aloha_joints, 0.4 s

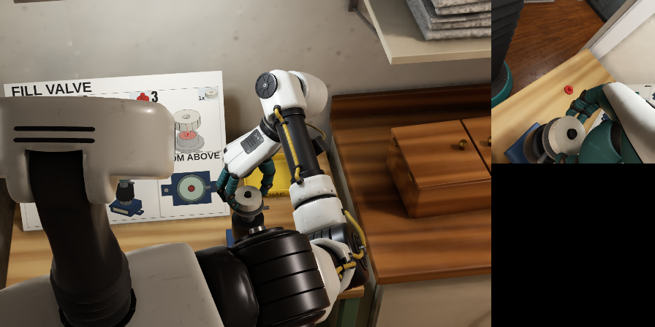R joints 29 29 84 69 -113 -80, 456 -319 161, 0 0 -100, -6 100 0, 45, tips 14 16 124, 24 76 126, 5 76 126, -9 41 57, -22 41 52. Torso joints 459. Base. Camera -419 7 1187, 66 -24 -71, -34 -94 0
[0.507, 0.514, 1.466, 1.197, -1.965, -1.400, 0.47, 0.014, 0.016, 0.124, 0.024, 0.076, 0.126, 0.005, 0.076, 0.126, -0.009, 0.041, 0.057, -0.022, 0.041, 0.052, 0.459, 0.000, 0.000, 0.000]

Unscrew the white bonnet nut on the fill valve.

[0.311, 0.623, 1.697, 1.214, -1.627, -0.940, 0.64, 0.015, 0.009, 0.124, 0.024, 0.084, 0.126, 0.006, 0.085, 0.126, -0.009, 0.040, 0.061, -0.021, 0.039, 0.057, 0.459, 0.000, 0.000, 0.000]
